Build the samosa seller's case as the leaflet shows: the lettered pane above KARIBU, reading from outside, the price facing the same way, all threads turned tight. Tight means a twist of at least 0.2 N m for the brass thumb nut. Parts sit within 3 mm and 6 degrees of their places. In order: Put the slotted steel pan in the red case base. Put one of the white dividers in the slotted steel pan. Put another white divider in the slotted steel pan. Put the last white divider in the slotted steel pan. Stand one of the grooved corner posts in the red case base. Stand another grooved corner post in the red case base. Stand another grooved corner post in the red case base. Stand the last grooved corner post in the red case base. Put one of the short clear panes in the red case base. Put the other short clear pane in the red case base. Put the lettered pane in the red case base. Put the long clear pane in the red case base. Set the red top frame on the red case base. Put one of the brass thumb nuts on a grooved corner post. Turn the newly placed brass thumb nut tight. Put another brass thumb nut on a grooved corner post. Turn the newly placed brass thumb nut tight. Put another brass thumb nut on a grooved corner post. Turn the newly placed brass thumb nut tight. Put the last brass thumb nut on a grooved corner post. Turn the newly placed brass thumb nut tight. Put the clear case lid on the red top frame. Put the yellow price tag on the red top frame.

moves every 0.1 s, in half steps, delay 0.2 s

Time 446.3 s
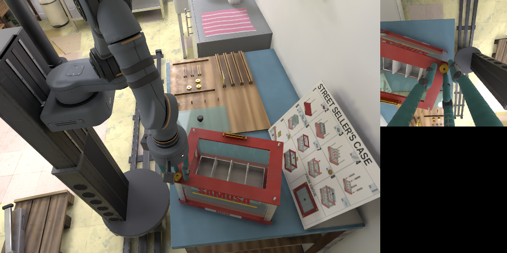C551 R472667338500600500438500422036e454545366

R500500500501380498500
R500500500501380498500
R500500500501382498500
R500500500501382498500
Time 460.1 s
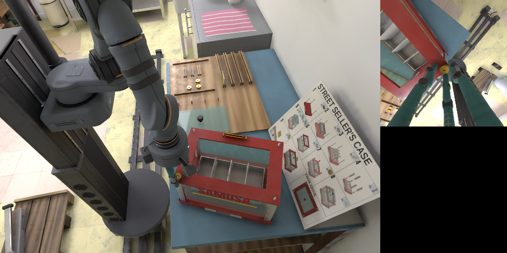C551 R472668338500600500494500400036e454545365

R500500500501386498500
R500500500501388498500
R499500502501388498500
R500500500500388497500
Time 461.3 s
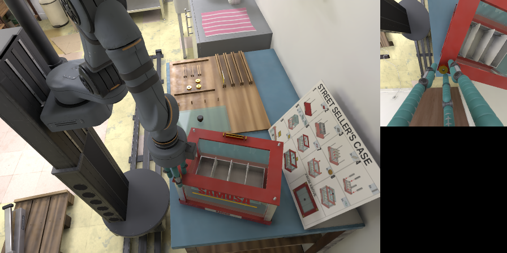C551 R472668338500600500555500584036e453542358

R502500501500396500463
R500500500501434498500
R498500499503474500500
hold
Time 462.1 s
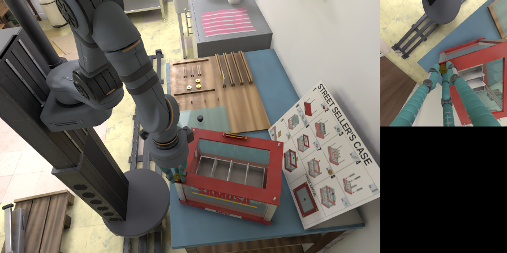C551 R472668338500600501486499599022e452542356

R500500500500508500500
R502500501499548502500
R502500501499590502500
R502500501499608502500
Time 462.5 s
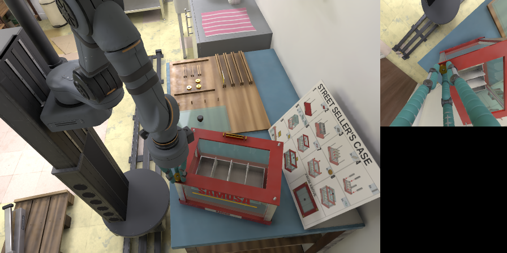C551 R472668338500600501500499600022e453542356

R502500501500612500500
R502500501500614500500
R502500501499614502500
R500500503499614502500
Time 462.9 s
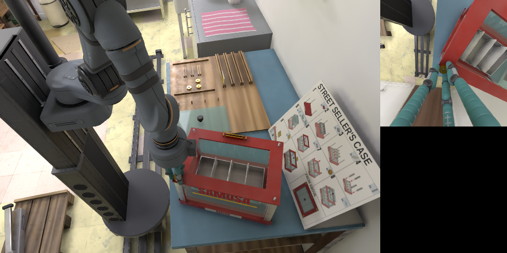C551 R472668338500600501566500575022e453542357

R500500503499612502500
R500500503500612500500
R500500503500612500500
R500500503499614502500
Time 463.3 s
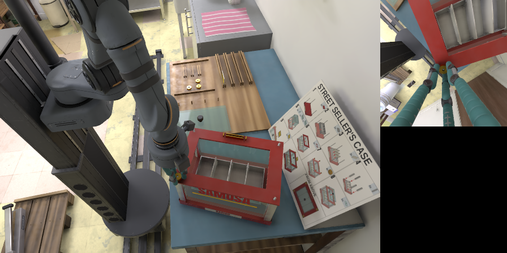C551 R472668338500600500600500502022e454543360

R500500503499614502500
R500500503499614502500
R502500504500614500500
R502500504502618501500
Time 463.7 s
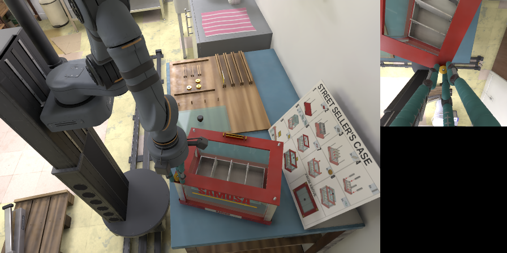C551 R472668338500600500569500427022e454544362

R502500504502618501500
R503500503500618500500
R504500501499618502500
R502500501502620501500
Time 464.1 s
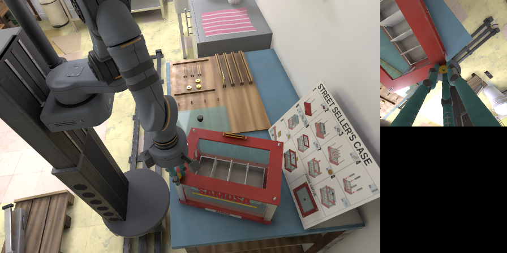C551 R472668338500600500484500401023e454545365

R500500503502612501500
R502500504500574500500
hold
hold
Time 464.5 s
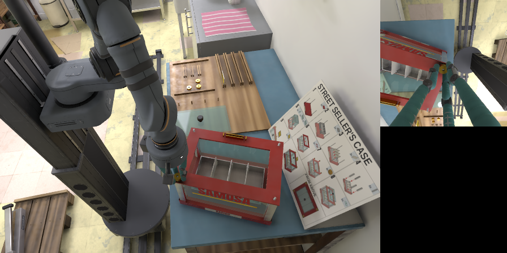C551 R472668338500600500426500433023e454546366

R502500501501504498500
hold
hold
R502500501500500500514
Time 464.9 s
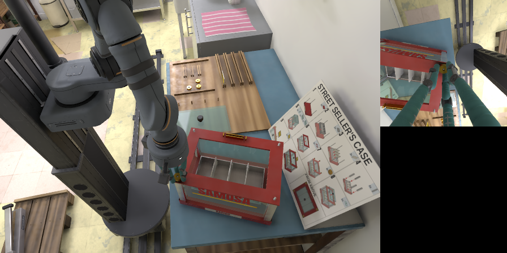C551 R472668338500600500421500439022e454546366

hold
hold
hold
hold
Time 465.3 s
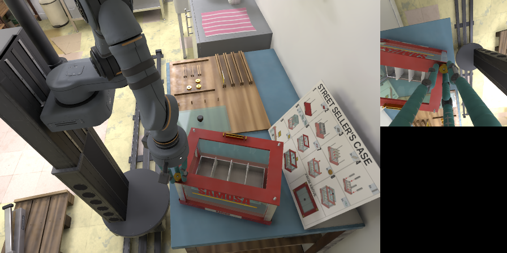C551 R472668338500600500421500439034e454546366

hold
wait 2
R500500500500452500500
R500500500501404498500
R501500498501384498500e500490484
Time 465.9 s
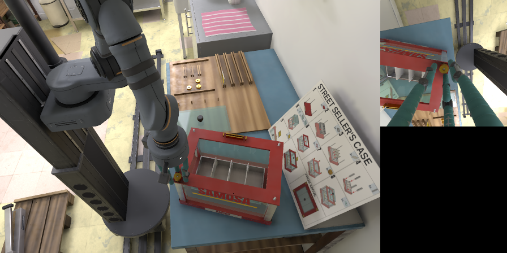C551 R472668338500600500421500439036e454546366

R500500497501384498500
R498500499501382498500
R500500500501390498463
R500500503498432499500
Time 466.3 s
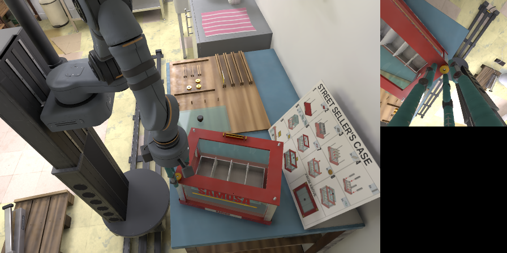C551 R472668338500600500487500401036e454545364

R500500500500476500500
hold
hold
hold
